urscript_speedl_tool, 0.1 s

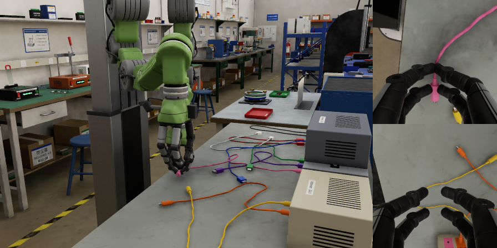R -28 297 816, 0 100 0, 41 0 91, 18, tips 18 -17 147, 18 17 147, -18 17 147, -18 -17 147. L -28 451 1124, 0 100 0, 98 0 -21, 0, tips 18 4 146, 18 -6 146, -18 -10 145, -18 11 145. Base. Camera 487, 0 25 97, 100 2 0

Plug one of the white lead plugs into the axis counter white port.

speedl(in_tool([0.000, 0.000, 0.000, 0.00, 0.00, 0.00]), a=5) # right
rq_move(219) # right
set_thumb([0.000, 0.000, 0.000]) # right
set_index([0.000, 0.000, 0.000]) # right
set_middle([0.000, 0.000, 0.000]) # right
set_ring([0.000, 0.000, 0.000]) # right
speedl(in_tool([0.001, -0.001, 0.056, 0.00, 0.00, 0.00]), a=5) # left
rq_move(255) # left
set_thumb([0.000, 0.000, 0.000]) # left
set_index([0.000, 0.000, 0.000]) # left
set_middle([0.000, 0.000, 0.000]) # left
set_ring([0.000, 0.000, 0.000]) # left
set_base([0.000, 0.000, 0.00])
